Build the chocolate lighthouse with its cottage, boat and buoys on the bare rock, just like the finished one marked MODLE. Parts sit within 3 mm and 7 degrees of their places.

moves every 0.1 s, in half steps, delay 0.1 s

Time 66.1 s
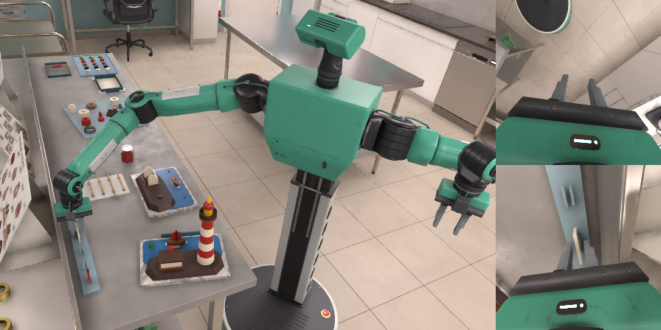C534 R374763517500600500411500455023e420672588 L646668449500600500589500454040e721649489

hold
R502498499500500500477
hold
R501498502
hold
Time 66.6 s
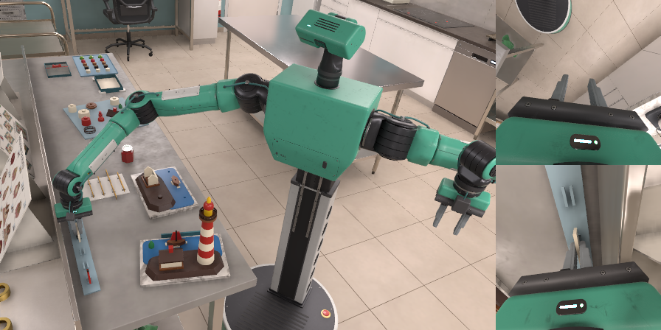C534 R374763516500600500411500455005e420672588 L646668449500600500589500454040e721649489

hold
hold
R503474501
R503448501
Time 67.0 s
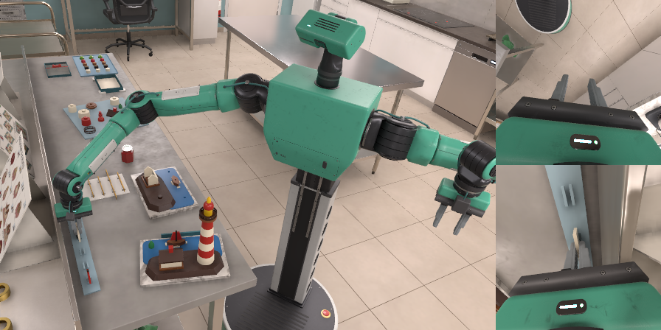C534 R374762517500600501411500455005e420672588 L646668449500600500589500454040e721649489

R501424502
R501408502
R503408509
R510422518
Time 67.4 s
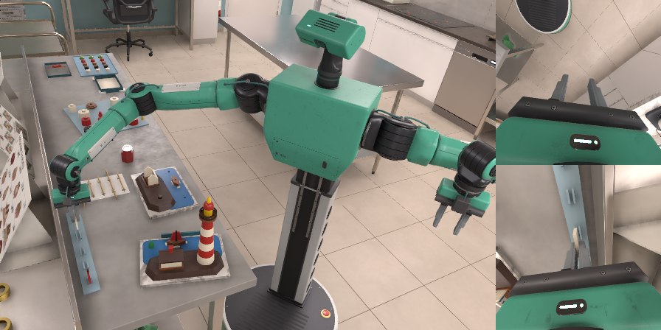C534 R374745517500600500411500455005e419666593 L646668449500600500589500454040e721649489

R521450537500500500500
R533474561
R544490580
R550496591
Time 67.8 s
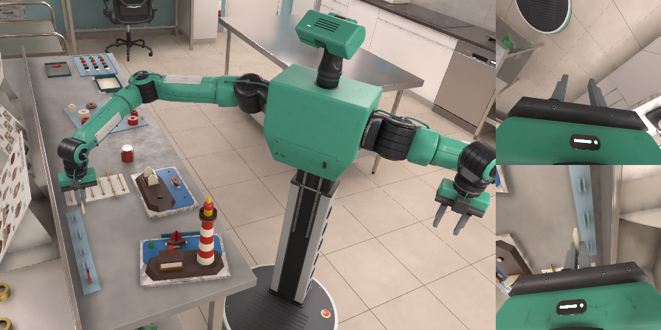C534 R379736526499600500411499455005e420659604 L646668449500600500589500454040e721649489

R553498596
R553498596
R553500596
R553500596
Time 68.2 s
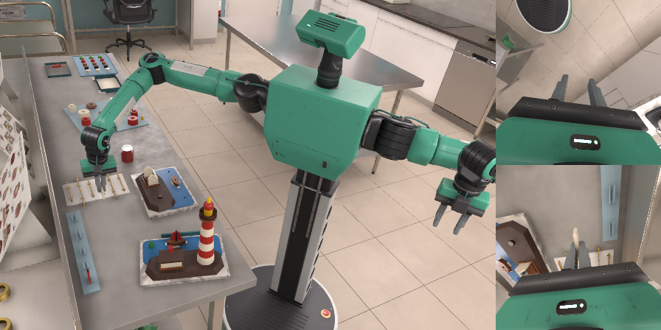C534 R391736547499600500411499455005e425648623 L646668449500600500589500454040e721649489

R553498594e542444568
R553498596e544450561
R553498596
R553498594
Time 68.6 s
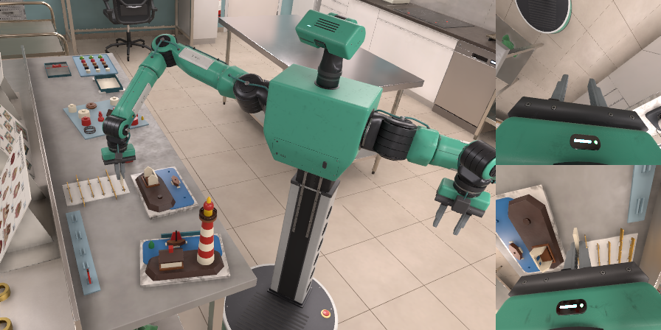C534 R402736568499600500411499455005e435635638 L646668449500600500589500454040e721649489

R551500590
R547500583
R534508564e531472523
R524522545e514490510
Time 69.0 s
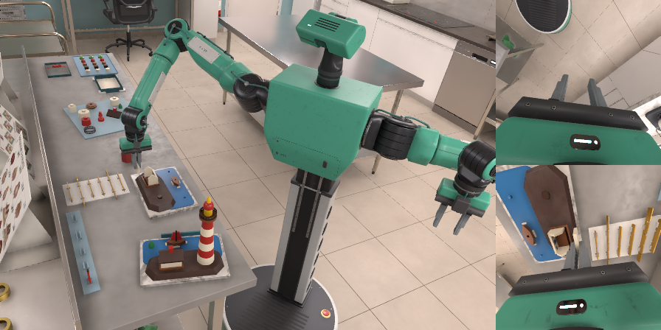C534 R413736586499600500411499455005e445623648 L646668449500600500589500454040e721648489

R511542521e492510494
R504556507
R501552502
R501538502
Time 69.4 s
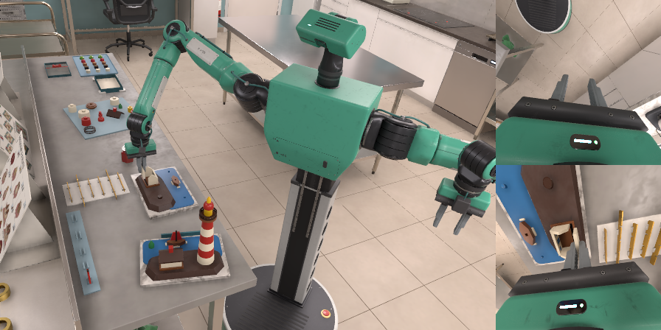C534 R415746590500600500411500455005e445624647 L646668449500600500589500454040e721648489

R502518499
R503504501
hold
hold
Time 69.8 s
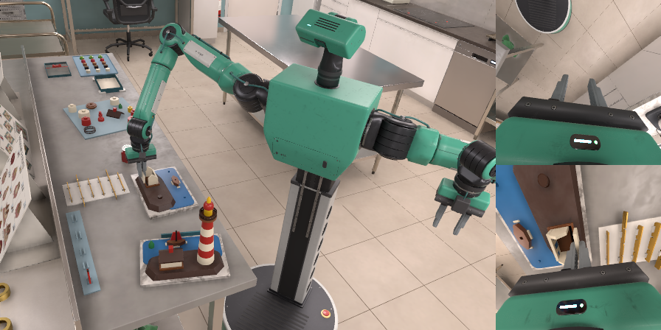C534 R415750590499600500411500455005e442626645 L646668449500600500589500454040e721648489

hold
hold
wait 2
R512500504
R520502508499498498500
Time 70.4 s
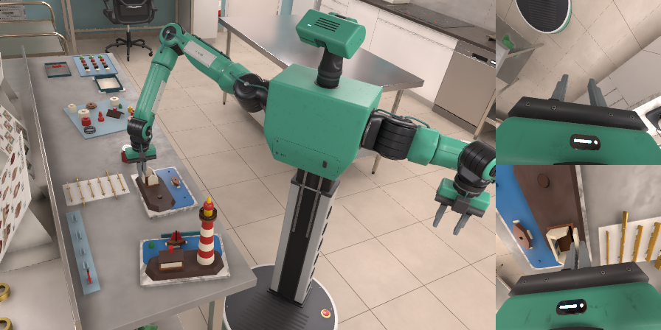C534 R415750590499600500411500455005e442626645 L646668449500600500589500454040e721648489

R515508508
R508512506
R505516503
R503516501
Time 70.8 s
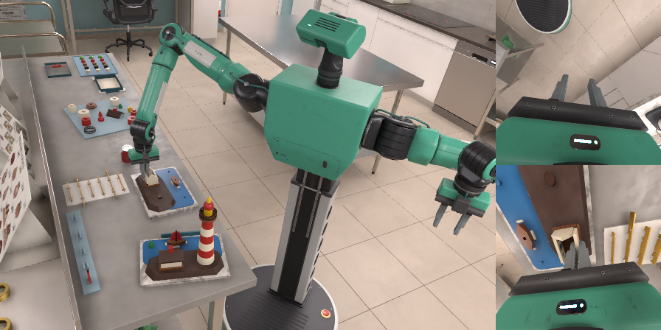C534 R418753592500600500411500454005e442626645 L646668449500600500589500454040e721648489

hold
hold
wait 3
R501502502
R501502504
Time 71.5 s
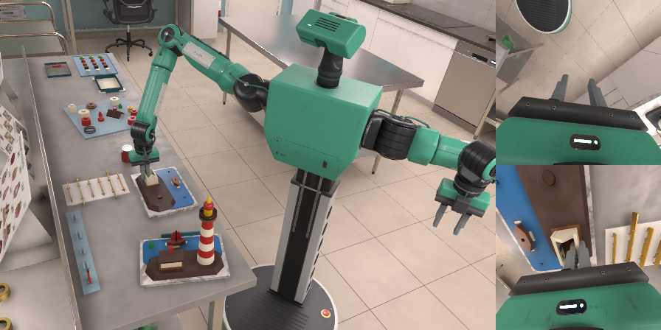C534 R418754592500600500411500454005e441627644 L646668449500600500589500454040e721648489

hold
R501498504
hold
R503498503
hold
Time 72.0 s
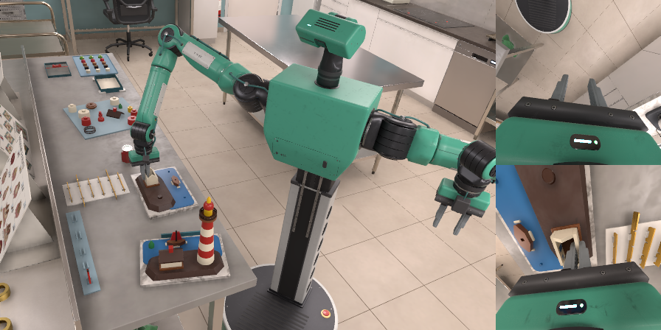C534 R418754592500600500411500454005e441627644 L646668449500600500589500454040e721648489

hold
R503498503500500500500
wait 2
R503504501
R503508501
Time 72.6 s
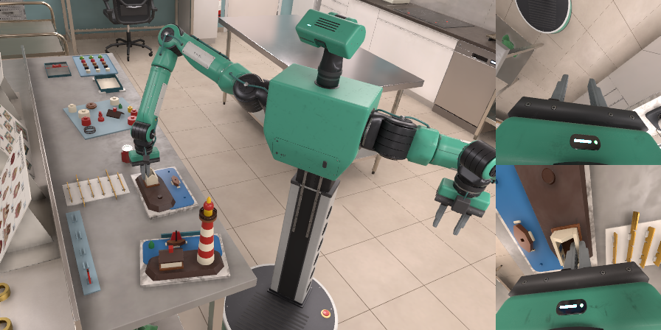C534 R418754592500600500411500454005e441627644 L646668449500600500589500454040e721648489

R503506501
hold
hold
R501500502500500500512
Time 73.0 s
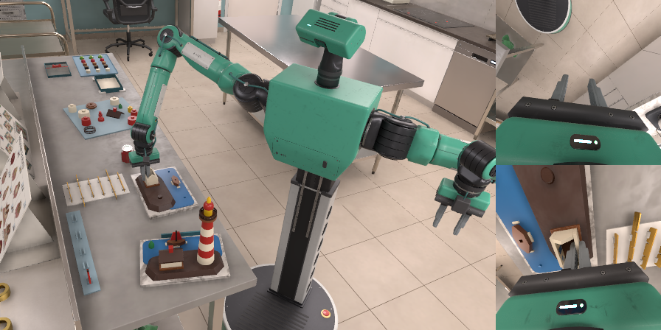C534 R418756592500600500411500454005e440628643 L646668449500600500589500454040e721648489

hold
hold
R503498501
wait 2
R501476502
